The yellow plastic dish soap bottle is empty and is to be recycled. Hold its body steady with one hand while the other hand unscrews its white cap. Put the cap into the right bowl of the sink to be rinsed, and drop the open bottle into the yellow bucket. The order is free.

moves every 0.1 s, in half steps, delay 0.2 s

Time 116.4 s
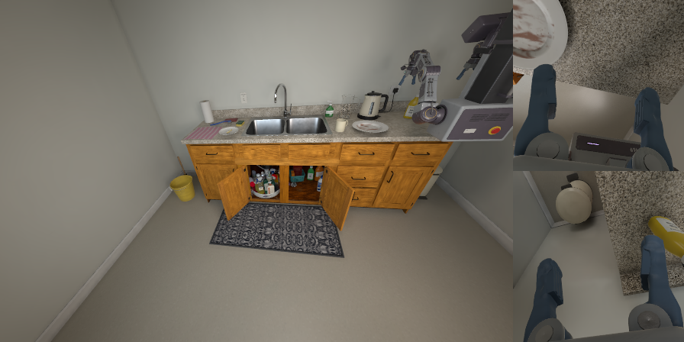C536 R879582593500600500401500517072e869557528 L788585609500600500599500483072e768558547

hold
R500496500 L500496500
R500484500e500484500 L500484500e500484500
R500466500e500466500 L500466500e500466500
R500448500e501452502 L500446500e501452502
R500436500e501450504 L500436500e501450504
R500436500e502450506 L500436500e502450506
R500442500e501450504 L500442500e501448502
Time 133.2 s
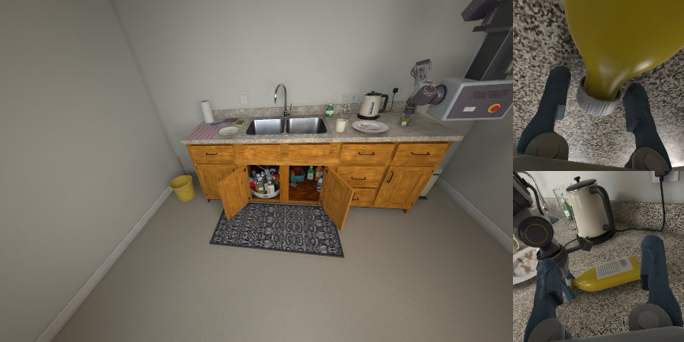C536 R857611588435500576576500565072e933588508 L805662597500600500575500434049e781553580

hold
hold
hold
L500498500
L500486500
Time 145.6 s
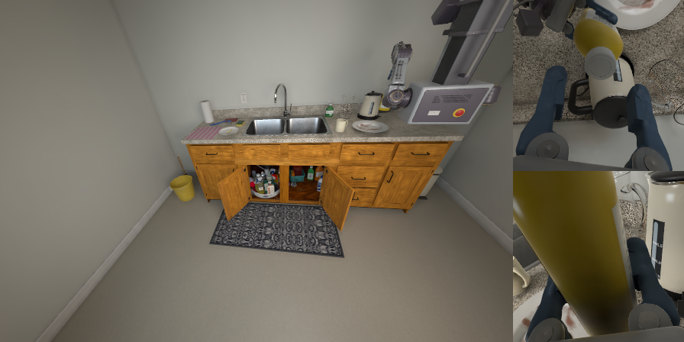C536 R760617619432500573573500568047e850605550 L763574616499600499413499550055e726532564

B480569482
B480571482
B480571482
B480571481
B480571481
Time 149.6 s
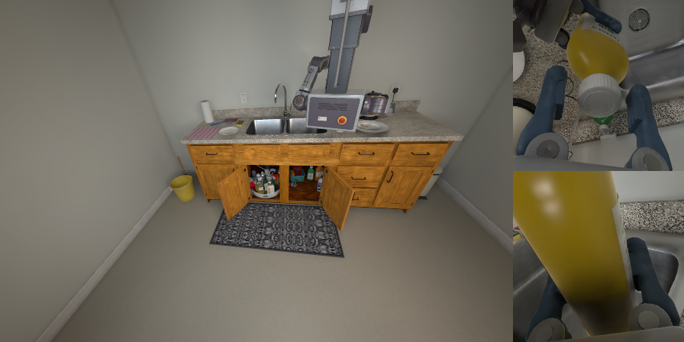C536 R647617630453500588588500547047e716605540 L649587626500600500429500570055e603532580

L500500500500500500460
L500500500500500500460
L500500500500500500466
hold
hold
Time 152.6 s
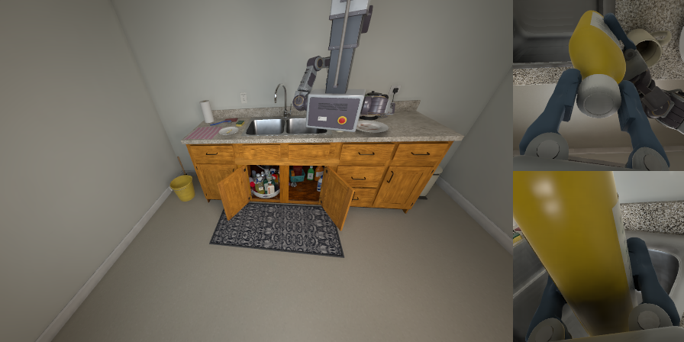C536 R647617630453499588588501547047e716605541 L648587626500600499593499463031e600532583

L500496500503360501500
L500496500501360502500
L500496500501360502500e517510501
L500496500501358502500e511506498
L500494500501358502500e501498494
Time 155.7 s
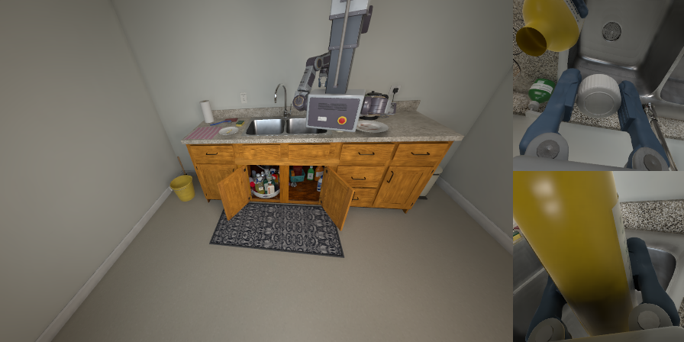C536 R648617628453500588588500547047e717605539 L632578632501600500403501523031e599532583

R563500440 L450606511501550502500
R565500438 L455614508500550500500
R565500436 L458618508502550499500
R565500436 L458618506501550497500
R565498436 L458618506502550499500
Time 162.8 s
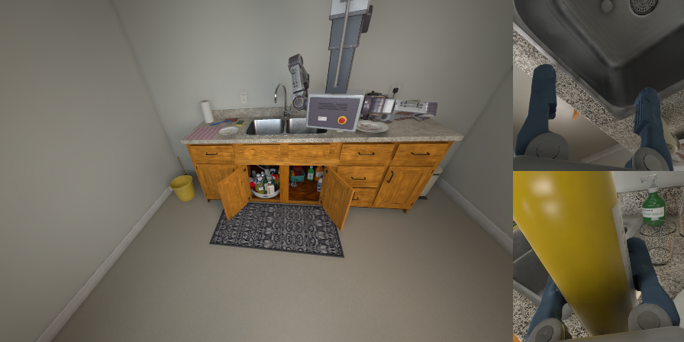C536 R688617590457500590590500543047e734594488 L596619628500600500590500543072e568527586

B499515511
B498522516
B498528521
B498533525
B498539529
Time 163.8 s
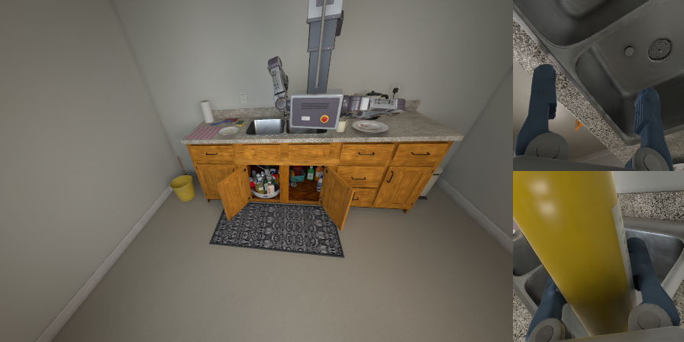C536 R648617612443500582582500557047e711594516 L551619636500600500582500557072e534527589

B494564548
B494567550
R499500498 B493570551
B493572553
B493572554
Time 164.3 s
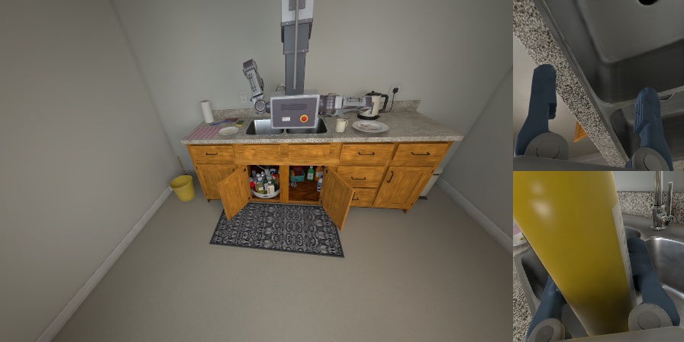C536 R598617629429500571571500571047e679594546 L499619635500600500571500571072e491527586

B493573555
B493573555
B493573554
B493572553
B493570552
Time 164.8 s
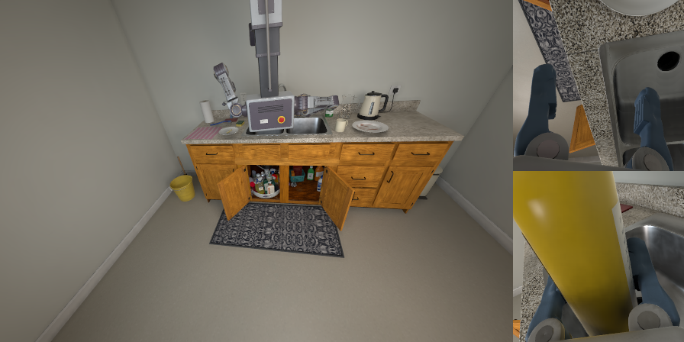C536 R539617637416500555555500584047e635594572 L440619623500600500555500584072e443527573

B494568551
B494566549
B494563547
B495559544
B496555541
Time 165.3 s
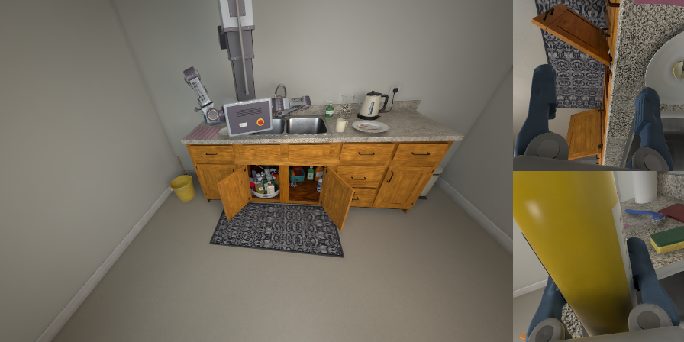C536 R483617634407500538538500593047e589594588 L389619601500600500538499593072e401527553

B496550538
B496546534
B497541530
B498535526
B498529522
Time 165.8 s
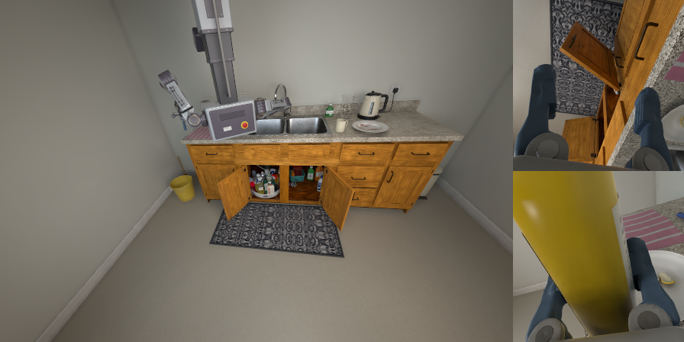C536 R442617624403500524524500597047e552594594 L353619578500600500524500597072e371527531

B498524518
B499518513
B500511509
B500505504
B502503502
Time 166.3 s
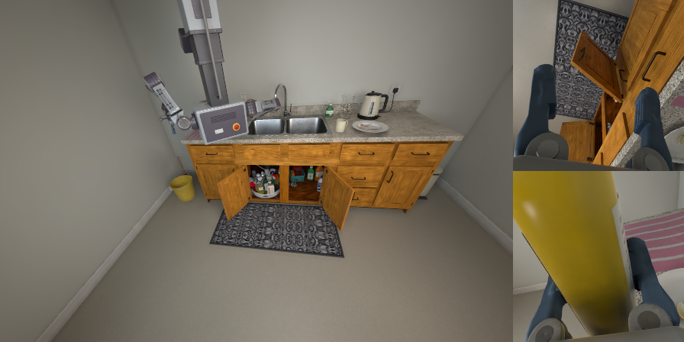C536 R422617617402500517517500598047e532594595 L337619565500600500517500599072e357527518

B506504505
B511508511
B516513516
B521518520
B525522524
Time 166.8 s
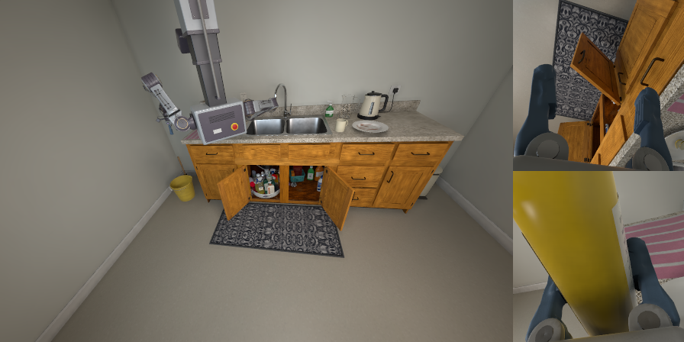C536 R416617618401500515515500599047e527594598 L333619564500600500515500599072e353527517

B530525529
B534528533
B538531537
B541535540
B544538544
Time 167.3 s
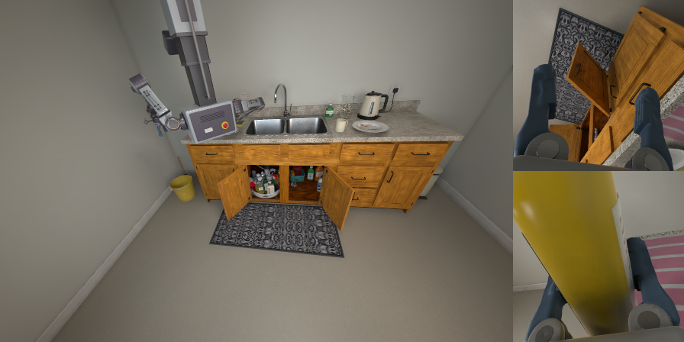C536 R391617623400500506506500600047e501594614 L313619561500600500506500600072e337527516

B546540547
B549542549
B551544550
B553546552
B554547554
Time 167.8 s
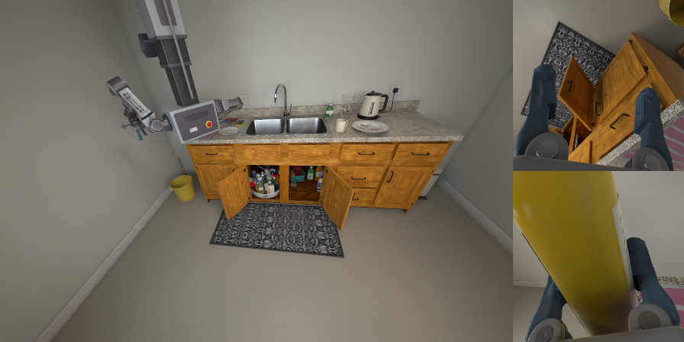C536 R339617625401500487487500599047e455594635 L273619550500600500487500599072e309527511

B555547555
B555548556
B555548556
B555548555
B555547554
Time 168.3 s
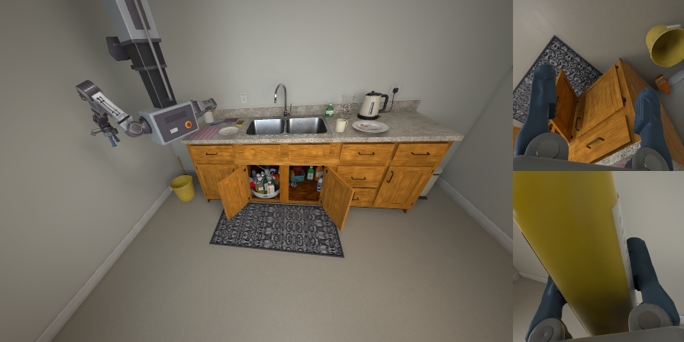C536 R282617617406500467467500594047e394594650 L234619530500600501467499594072e276527499

B553546552
B551544551
B549542549
B547540547
B545538544
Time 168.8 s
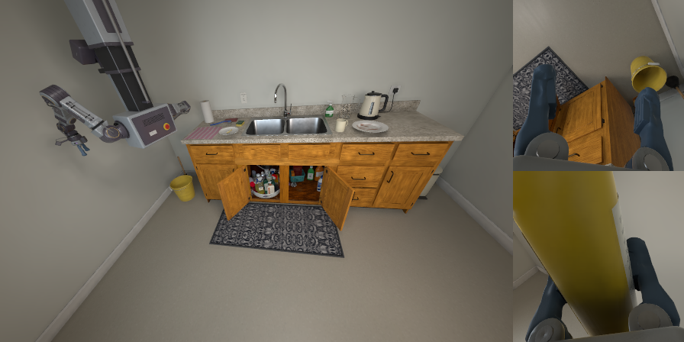C536 R230617597414500449449500586047e332594652 L200619502500600500449500586072e247527480

B541535540
B538532537
B534528533
B530525529
B525521525
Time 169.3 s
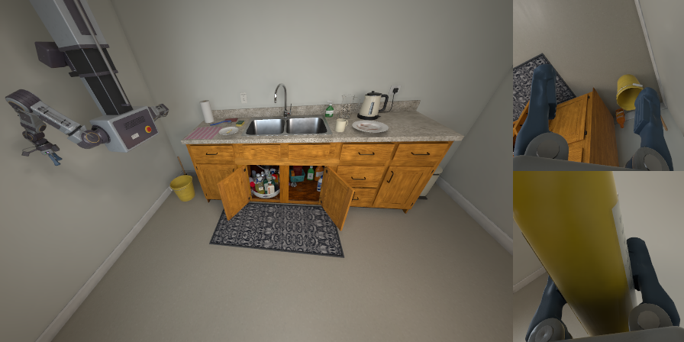C536 R192617575423500436436500577047e283594645 L177619476500600500436500577072e227527461

B521517521
B517513516
B512509511
B506505506
hold
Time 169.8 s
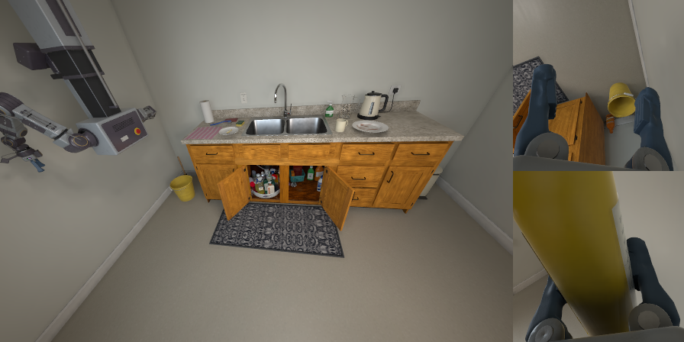C536 R174617561428500430430500572047e257594637 L167619462500600500430500571072e217527450

hold
hold
hold
R504510509499504498500
R510524522499510496500
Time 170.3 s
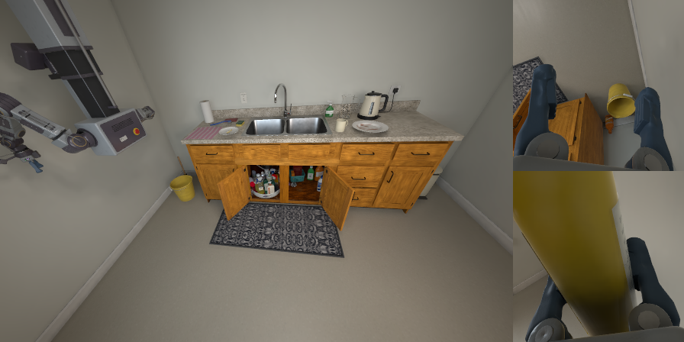C536 R173617560429500430430500571047e254594636 L167619461500600500430500571072e216527448

R520550545499522491500
R527572563499532484500
R536594581499540479500
R542608594497546478500
R546616604499550477500
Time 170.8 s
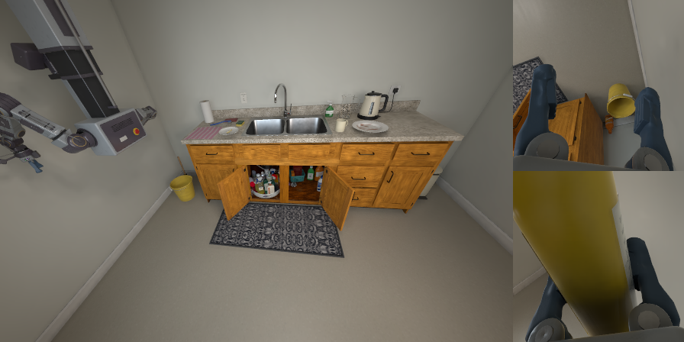C536 R176625568421504439439505579047e258594637 L167619461500600500430500571072e216527448

R548620607499552477500
R550622609499552477500
R551622608498552475500
R552618609498552475500
R554614613498552475500
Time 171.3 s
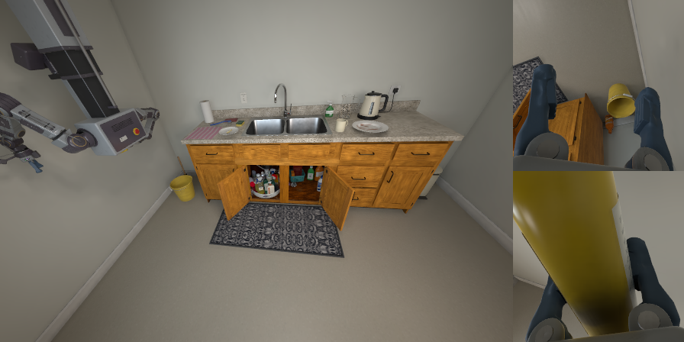C536 R186649589407518469471513595047e264597636 L167619461500600500430500571072e216527448

R558606618499550477500
R561598623499550477500e509528492
R562592627499548477500
R564590630499550477500
R565588632499550477500
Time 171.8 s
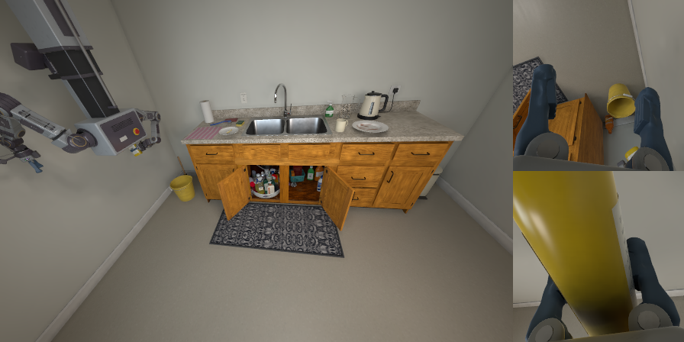C536 R197671612406533501507517598047e264604635 L167619461500600500430500571072e216527448

R565586629500550478500
R565586629500548478500
R568586630499548477500
R568586630499548477500
R568584630499550477500
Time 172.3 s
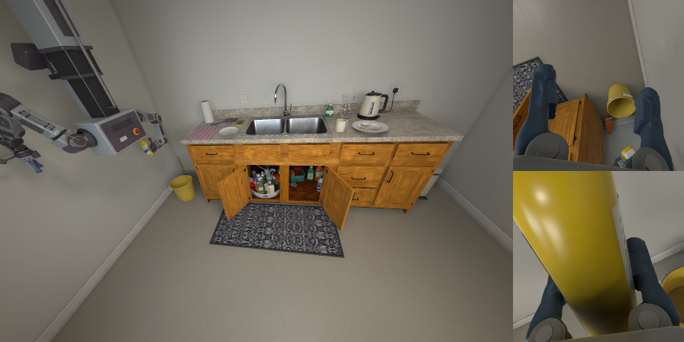C536 R210689638417547530541514590047e265608633 L167619461500600500430500571072e216527448

R568586630499550477500
R567584628499550477500
R565578622497548478500
R561570611499544479500
R549554585499534484500
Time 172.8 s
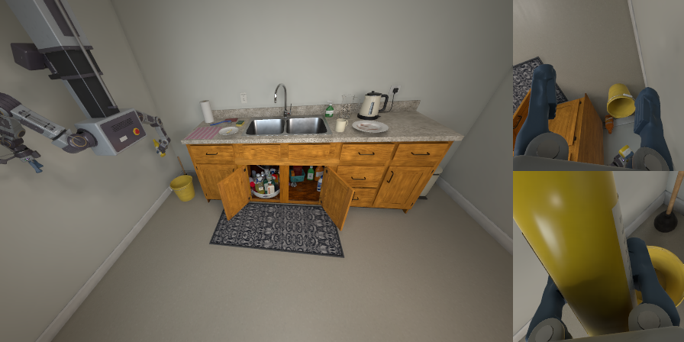C536 R223705662436558551566508574047e264615630 L167619461500600500430500571072e216527448

R535538561500526488500
R520522535500516493500
hold
hold
hold
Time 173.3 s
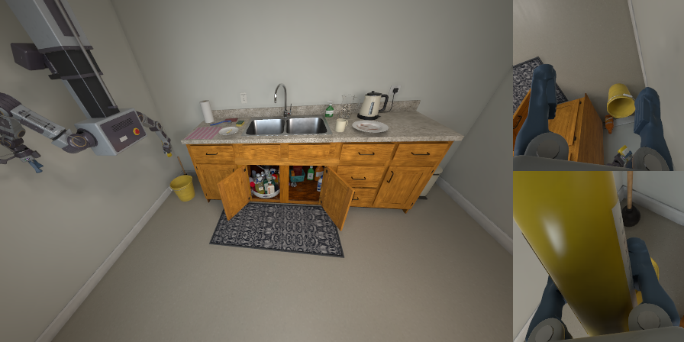C536 R232716679456564562582500558047e262623625 L167619461500600500430500571072e216527448

hold
R500500500
R500502500 L500504500
R500508500e506510498 L500510500e500508500
R500518500e507518500 L500518500e500518500
R500526500e506528501 L500526500e502528499
R500534500e503534501 L500534500e502536499
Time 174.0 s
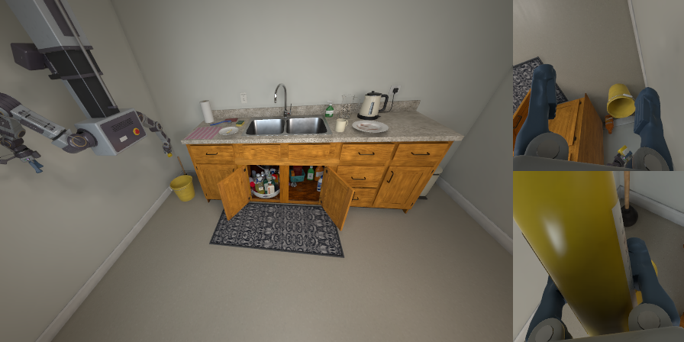C536 R232717679457564563582500557047e262624624 L167619461500600500430500571072e216527448

R500542500e501542502 L500542500e500542500
R500550500e499552498 L500550500e500550500
R500558500e498560494 L500558500e498554501
R500566500e498570487 L500564500e494558499
R500564500e498568489 L500564500e496558501
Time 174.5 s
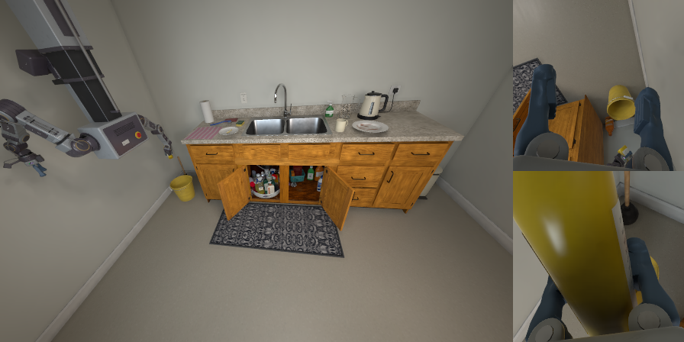C536 R232724679457564563582500557047e262632624 L167627461500600500430500571072e216535448

R500560500e500564493 L500560500e497556499
R500556500e501556497 L500556500e500554500
R500554500e500554500 L500554500e500554500
R500554500e500554500 L500554500e500554500
R500554500e499556498 L500554500e500554500
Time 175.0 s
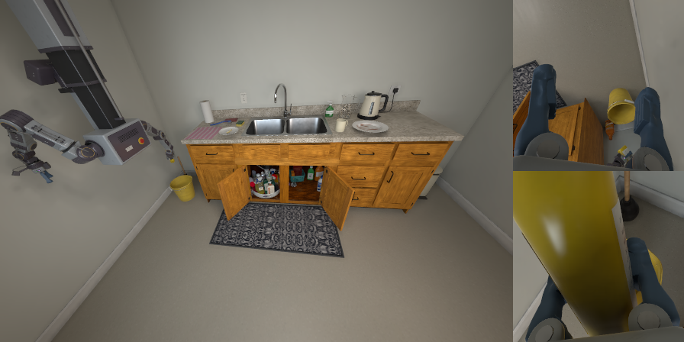C536 R232737679457564563582500557047e262645622 L167639461500600500430500571072e215546448

R500554500e500554500 L500552500e500554500
R500554500e500554500 L500554500e500554500
R500554500e501552502 L500552500e502554499
R501556502e500556500 L500556500e500556500
R500554500e501554502 L500554500e502556499
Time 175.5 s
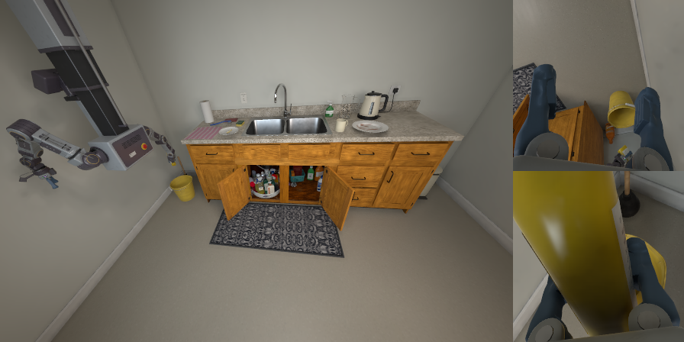C536 R232748679457564563582500557047e262657622 L167651461500600500430500571072e215557448

R500554500e499552503 L500554500e500554500
R500554500e500556500 L500556500e500554500
R500556500e499556498 L500556500e500554500
R500556500e500556500 L500554500e500554500
R500554500e499552503 L500552500e503554501
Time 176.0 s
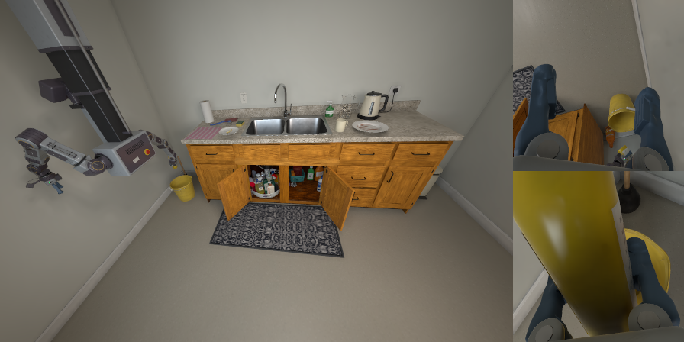C536 R232759679457564563582500557047e262668622 L167662461500600500430500571072e215569448

R500556500e500556500 L500556500e500556500
R500554500e501554502 L500556500e500556500
R500554500e501554502 L500556500e500556500
R500556500e500556500 L500556500e500556500
R500554500e500554500 L500554500e500556500
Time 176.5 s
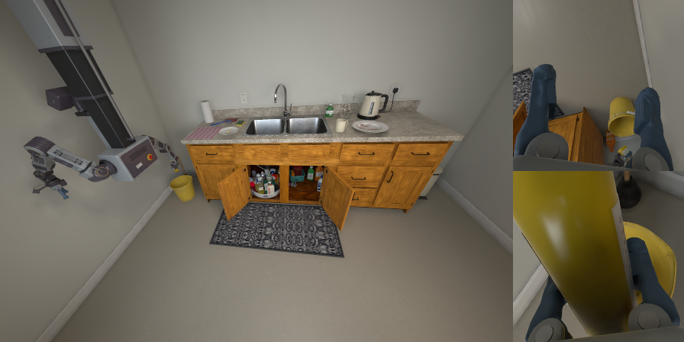C536 R232771679457564563582500557047e262679622 L167673461500600500430500571072e215580448

R500554500e500554500 L500552500e500554500
R500554500e500554500 L500554500e500554500
R500554500e501552502 L500554500e500554500
R500554500e501554502 L500554500e500556500
R500554500e500554500 L500554500e500554500
